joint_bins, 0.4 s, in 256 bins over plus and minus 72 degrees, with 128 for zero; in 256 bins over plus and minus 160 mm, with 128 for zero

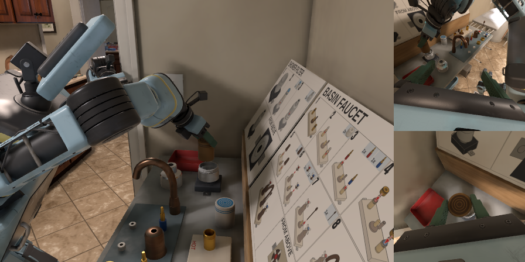R joints 152 11 -109 94 -96 49 59, 589 70 157, 57 36 -74, 54 -84 1, 51. L joints 70 73 14 144 -56 71 -4, 310 201 261, 34 -80 -50, -94 -31 -14, 110. Torso joints 352. Camera 469 -788 503, 10 94 -34, 99 -11 -2

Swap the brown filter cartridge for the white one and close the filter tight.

125 113 134 122 132 124 119 80 129 128 127 128 128 128 128 255 127
